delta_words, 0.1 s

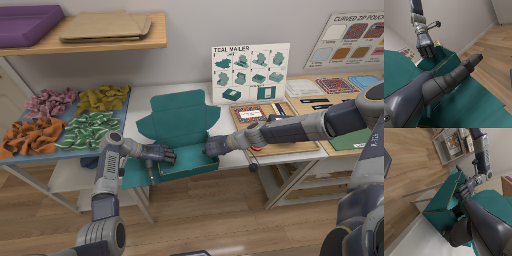R 81 633 416, -12 88 45, -97 -1 -25, 3, tips 15 31 123, 25 49 125, 6 49 124, -10 44 58, -22 41 51. L -126 679 382, 23 97 6, -97 24 -8, 28, tips 120 -41 48, 23 -82 104, 5 -86 106, -13 -78 105, -32 -69 91. Base. Head -7 49. Camera 1488, 0 75 66, 100 0 0

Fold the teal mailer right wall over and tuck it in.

R right 4 down 14 away 3 tipaway 0 close 3t504528489i494486493m499489494r500499499l500500500 L left 1 down 8 near 2 tipnear 1 tipleft 1 close 1t500500500i500501501m500501502r500500501l500499500 B500500500 E501500
